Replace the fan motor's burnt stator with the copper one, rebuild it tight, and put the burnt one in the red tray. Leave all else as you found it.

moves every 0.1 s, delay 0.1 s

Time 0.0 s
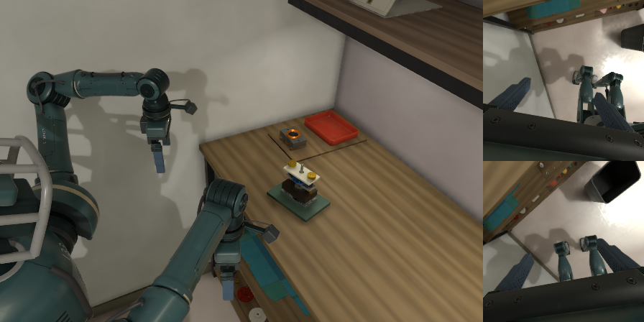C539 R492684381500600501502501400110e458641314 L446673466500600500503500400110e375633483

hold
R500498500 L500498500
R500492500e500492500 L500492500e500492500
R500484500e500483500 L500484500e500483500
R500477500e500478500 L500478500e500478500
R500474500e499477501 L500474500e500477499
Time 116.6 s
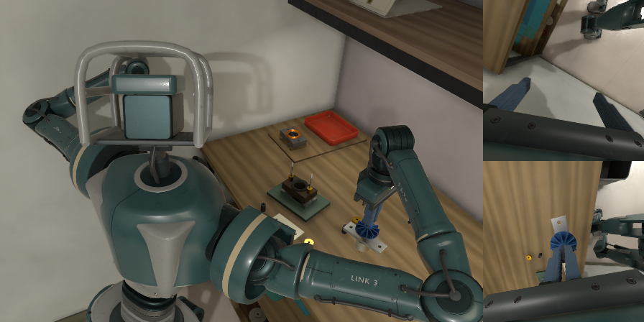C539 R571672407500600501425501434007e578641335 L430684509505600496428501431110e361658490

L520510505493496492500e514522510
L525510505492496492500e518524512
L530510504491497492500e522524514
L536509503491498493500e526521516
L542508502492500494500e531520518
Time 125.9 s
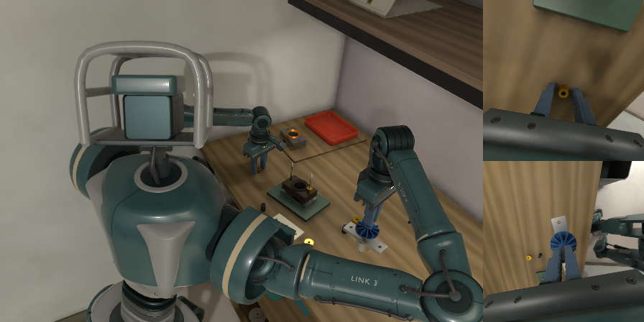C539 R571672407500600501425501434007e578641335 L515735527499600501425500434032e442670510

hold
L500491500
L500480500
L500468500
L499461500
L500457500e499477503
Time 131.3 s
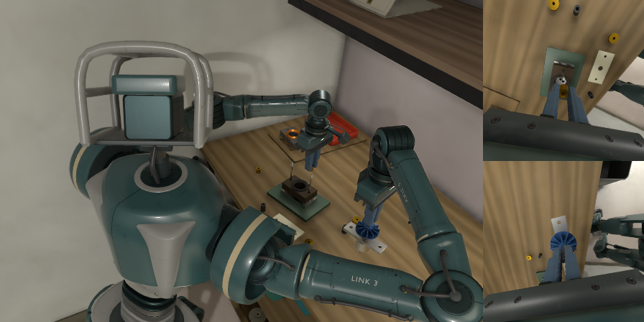C539 R571672407500600501425501434007e578641335 L550696485499600502425501434015e476650489

L460499527e460500534
L457500529e456498532
L456500530e456501528
L456500530
L455500530
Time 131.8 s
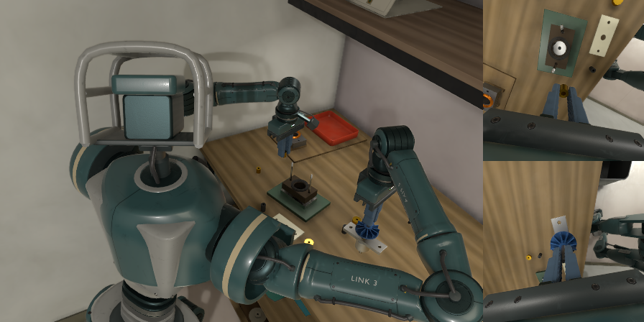C539 R571672407500600501425501434007e578641335 L530694499500600501425501434015e455650505

L456501530
L460507527
L465515523
L475528517e473511506
L485540511e482514503
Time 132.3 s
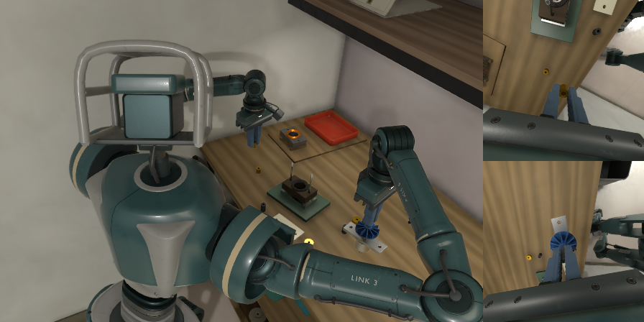C539 R571672407500600501425501434007e578641335 L507698514499600501425500434015e433654514

Re500499500 L494548505
L499551501
L500549500
L500545500
L500532500
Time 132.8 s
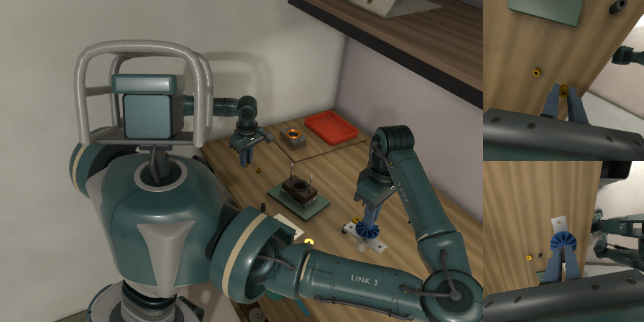C539 R571672407500600501425501434007e578641335 L503723517499600501425500434015e429664514

L500522499
L500514500
L500510500
L500505500
L500502500500500500517
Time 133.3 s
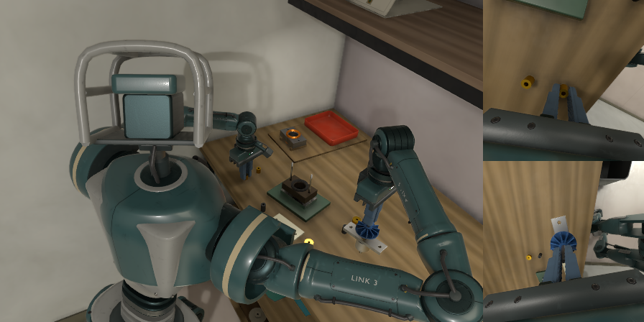C539 R571672407500600501425501434007e578641335 L503735517499600501425500434015e429669513

hold
hold
hold
hold
hold
L500490500
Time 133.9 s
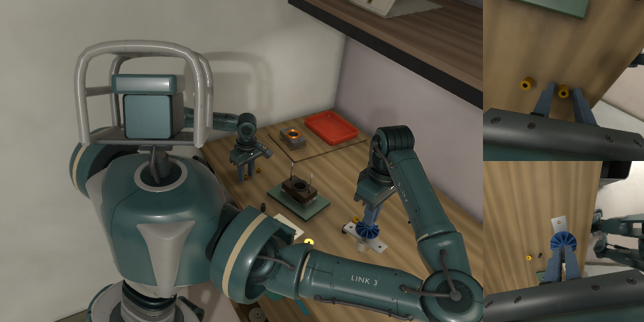C539 R571672407500600501425501434007e578641335 L503735517499600501425500434032e429670513

L500479500
L500467500
L500459500
L499455500
L500454500
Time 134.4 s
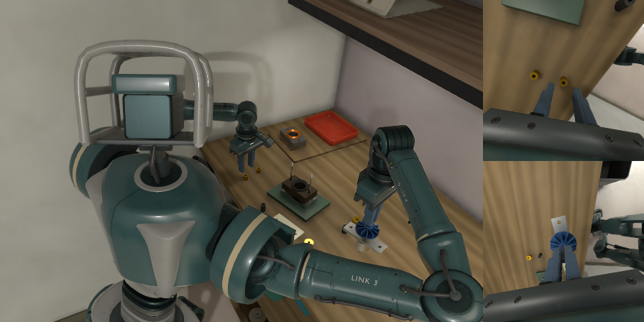C539 R571672407500600501425501434007e578641335 L503722517499600501425500434032e428664514

L503456498
L509460494
Re500500501 L520471488e521483497
L531482482500500500540
L540492476500500500540
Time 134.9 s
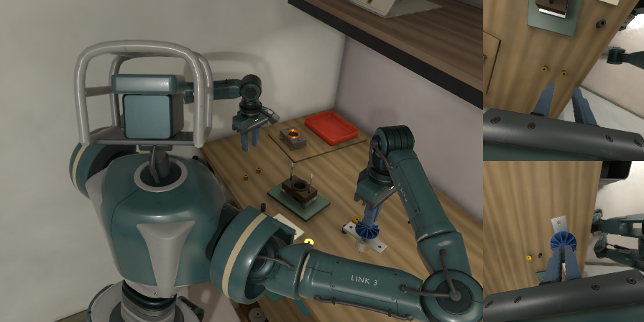C539 R571672407500600501425501434007e578641335 L508700514499600501425500434032e433655514

L545498472500500500538
L546500471
L546500472
L545501473e544496473
Re500499500 L542502475e538496471
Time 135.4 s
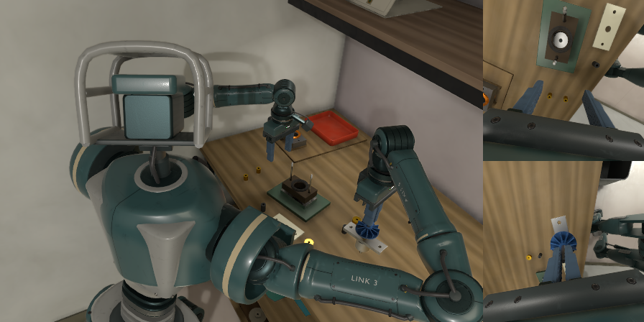C539 R571672407500600501425501434007e578641335 L529698502499600501425500434069e457653504

L532504481e530499476
L520506488
L508505495
L502501499
hold
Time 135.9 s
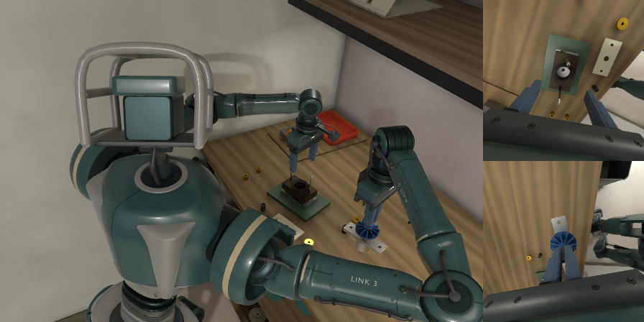C539 R571672407500600501425501434007e578642335 L546700491499600501425500434076e472652494

hold
L500509500
L500519500
L500528500
L500532500
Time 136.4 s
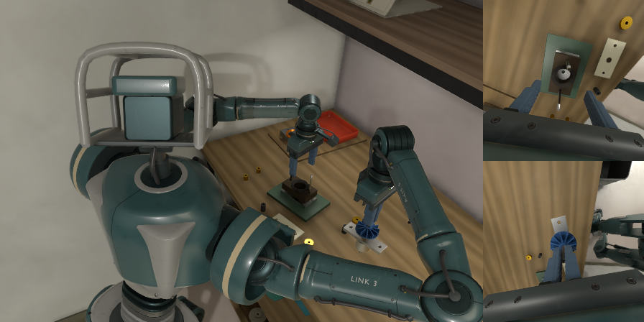C539 R571672407500600501425501434007e578642335 L546706491499600501425500434076e471655494

L500534500
L500534500
L500528500
L500520500
L500511500e500502499
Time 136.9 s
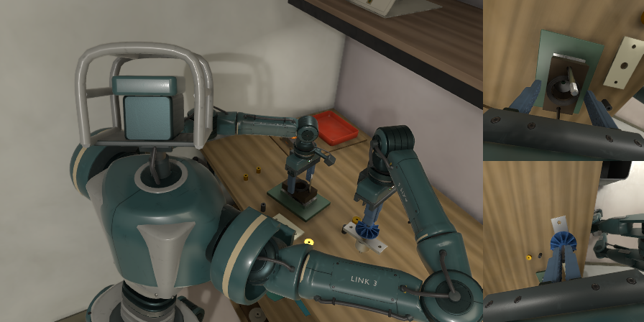C539 R571672407500600501425501434007e577642335 L546722492499600501425500434076e471664493

hold
hold
L500499500500500499477
hold
hold
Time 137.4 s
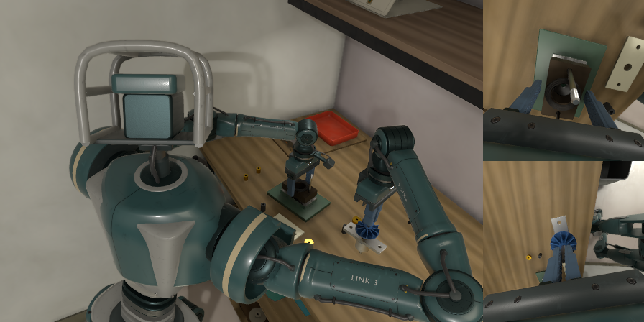C539 R571672407500600501425501434007e577641335 L546724492500600502425501434070e471665493

L500500500
hold
hold
hold
L500500500500500500490
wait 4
L500493500
L500484500
L500473500500500500500
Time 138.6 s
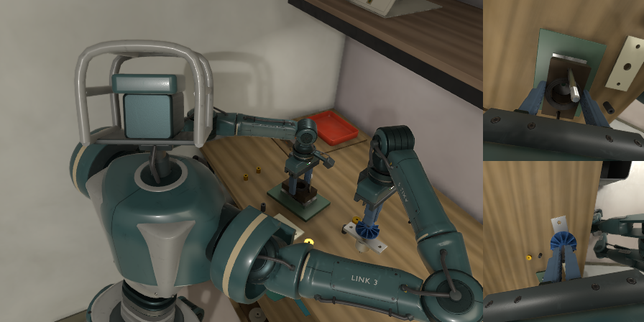C539 R571672407500600501425501434007e577641335 L546724492500600501425501434059e471664493

L499466500
L500465500
L500467500
L500468499
L500468499
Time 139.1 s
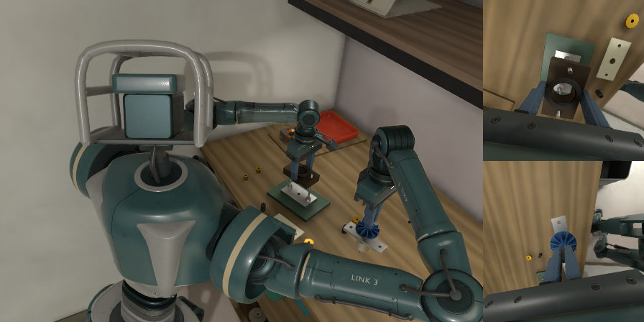C539 R571672407500600501425501434007e577641335 L546707492500600501425501434059e471657494

L500468500
L499469500e502482498
L499474499e501484498
L500480500e500489498
L500488500e502494498
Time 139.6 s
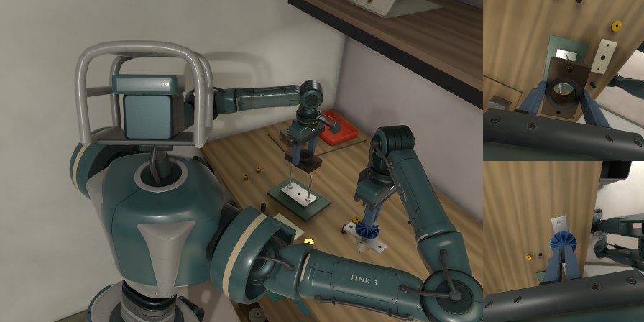C539 R571672407500600501425501434007e577641335 L546693491500600501425501434059e471649493

Le501498499
hold
hold
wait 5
L499497499 B499501498
B499503494
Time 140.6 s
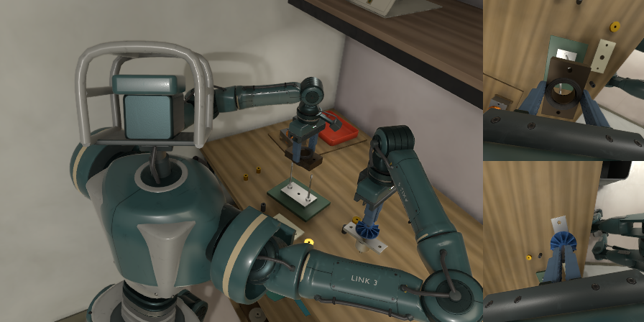C539 R571672407500600501425501434007e578641335 L546691491500600501425501434059e472648493

B499505487
L499497500 B498508480
B497511472
B497513466
B497516460
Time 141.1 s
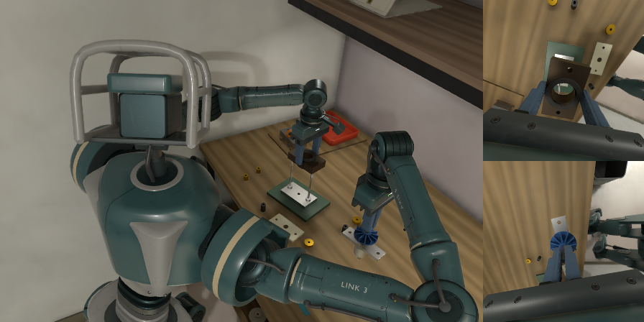C539 R569672401500600501421501438007e571641329 L548691487500600501421500438059e474648493

B496519454
B495521448
B495523442
B495525437
B495527433
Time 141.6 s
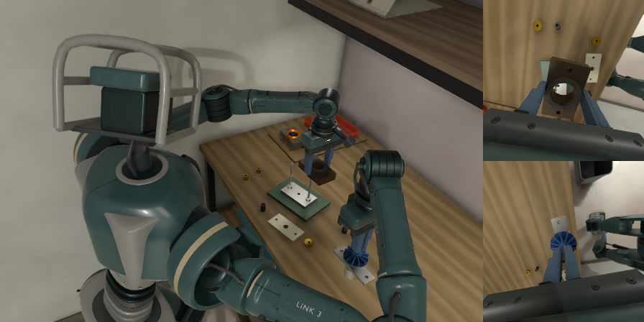C539 R560672388500600501413501452007e548641315 L554691476500600501412501452059e483648493

B495528429
B494529426
B494531423
B494532420
B494533418
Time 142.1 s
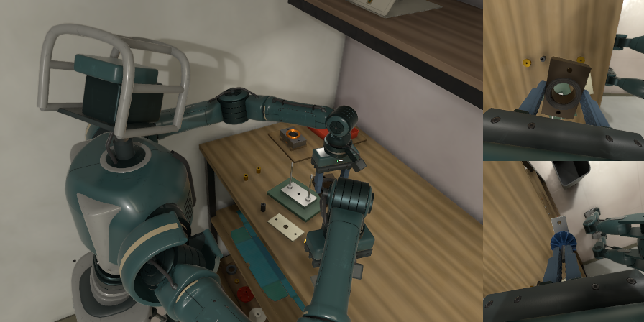C539 R540672366501600501402501479007e510641301 L559691452500600501402501479059e496648490

B494533417
B494534416
B494534415
B494534416
B494533417
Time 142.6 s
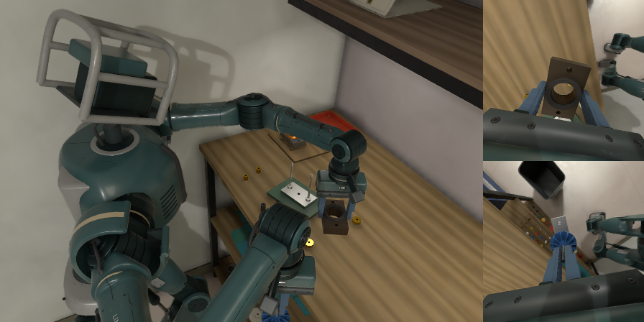C539 R512672351501600501401501511007e463641298 L557691426501600501401501511059e509648483

B494532419
B494531421
B494530424
B494529427
B495528431
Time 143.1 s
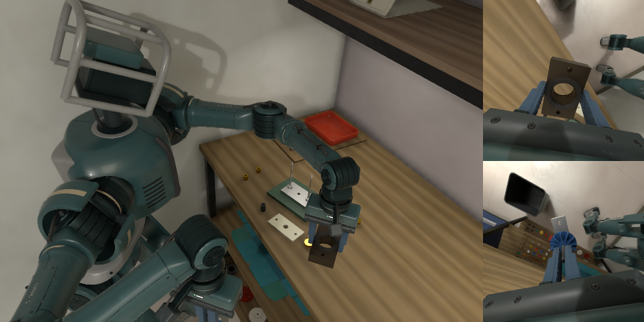C539 R481672345501600501408501540007e419641309 L548691403501600501409501540059e518648472

B495526436
B495524441
B495522445
B496520450
B496517457
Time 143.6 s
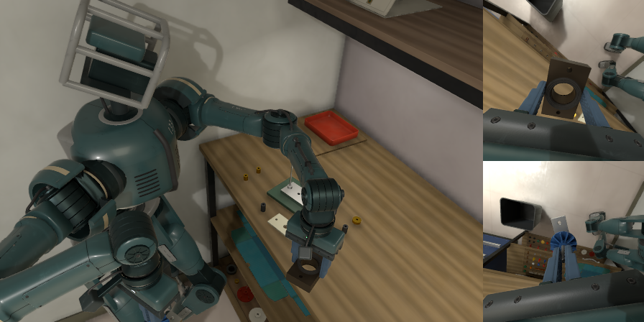C539 R458672347501600500421501561007e388641327 L536691388501600501421501561059e523648462

B497514463
B497512470
B498509476
B498507483
B499504490
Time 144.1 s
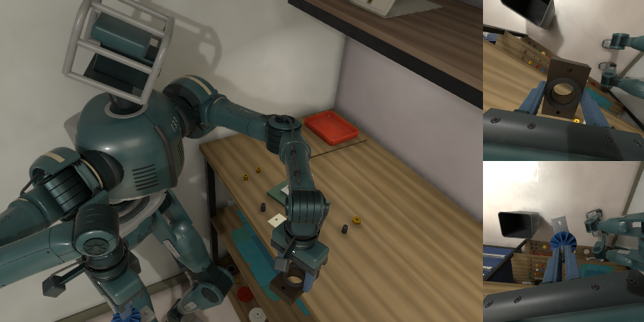C539 R445672351501600500429501571007e374641340 L528691381501600500430501571059e525648455

hold
hold
L506497507500498500500
L513497515500497500500
L523497525500495500500
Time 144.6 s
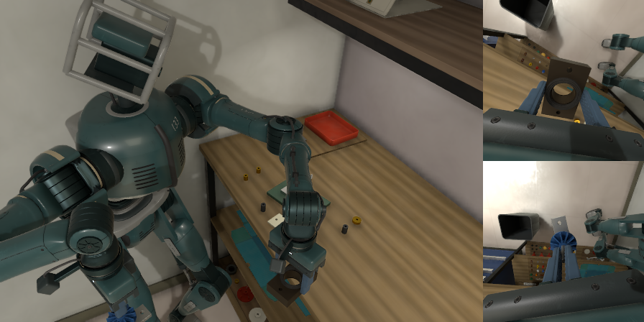C539 R443672351501600500431501572007e372641342 L527691381501600501430501571059e526648456

L530498533500493500500
L535498538500491500500
L536498539500491500500e520500537
L536497539500491500500e517498537
L536496539500491500500e515500534
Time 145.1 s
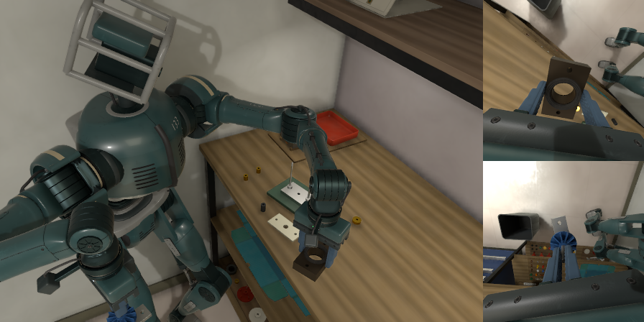C539 R443672352501600500431501572007e372642342 L544691399501600500421501561059e537650473

L536497539500492500500e512501535
L536498540501492500500e509500535
L535498541501491500500e507501534
L533496541500491500500e506499533
L531498543500491500500e505501533
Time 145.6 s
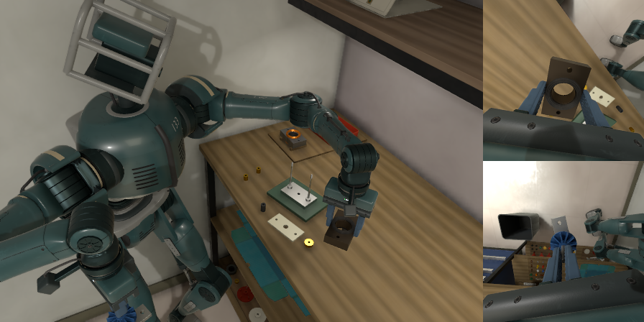C539 R443672352501600500431501572007e372642342 L563691420501600501412500548059e544650491

L530497543500491500500e503500532
L528498545500491500500e501500534
L526497546500491500500e499501535
L524496548500491499500e499500532
L522497549500491500500e497500532
